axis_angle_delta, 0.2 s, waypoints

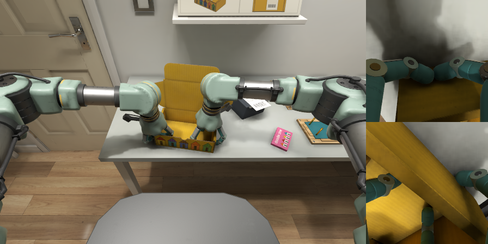R 499 -82 14, 2 5 -100, -99 -10 -3, 66, tips 0 -42 145, 40 25 144, -29 18 144. L 507 98 12, 20 -3 -98, 92 35 18, 11, tips 0 17 129, 8 4 123, -13 -5 127. Base. Head 0 47. Camera 101 1 531, 68 0 -73, 0 -100 0

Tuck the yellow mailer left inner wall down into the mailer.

right position: -0.4 0.1 -1.8; rotation: 0.23 0.96 0.13 1.6; gripper: 6.8; thumb: 0.0 0.0 0.1; index: -0.4 -0.5 0.1; middle: -0.8 0.3 0.3
left position: -0.1 -0.1 -0.3; rotation: 0.04 -0.80 -0.60 0.6; gripper: 0.0; thumb: 0.0 -1.3 -0.8; index: -1.7 -0.2 -0.6; middle: 2.3 1.2 -1.6
base: 0.0 0.0 0.0
head: -0.1 0.0
